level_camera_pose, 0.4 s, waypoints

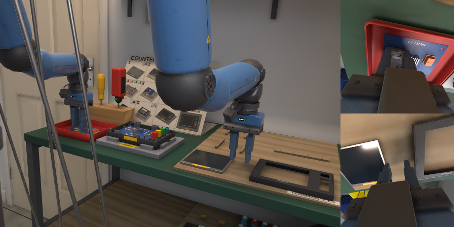R 205 308 776, 0 100 0, 89 0 -46, 30. L -321 334 1084, 0 100 0, 90 0 -43, 27. Base. Camera 357, 1 25 97, 100 -4 0
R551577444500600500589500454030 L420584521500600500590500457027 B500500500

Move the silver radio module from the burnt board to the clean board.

R551577444501600500589500454030 L420575521500600500590500457000
